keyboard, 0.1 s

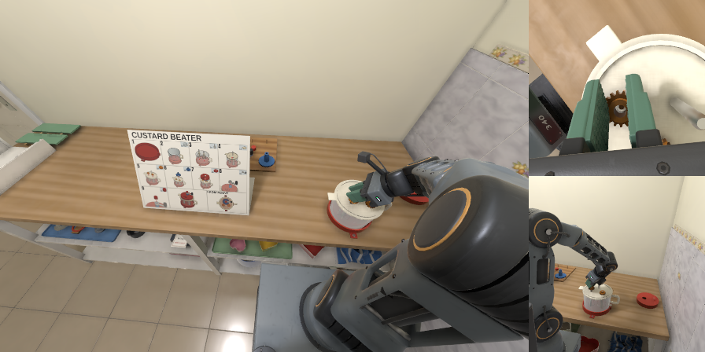R 287 472 328, -47 83 30, 54 0 84, 18. Base. Camera 627, 0 76 65, 100 0 0

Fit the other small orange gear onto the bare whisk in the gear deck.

> f2 x18
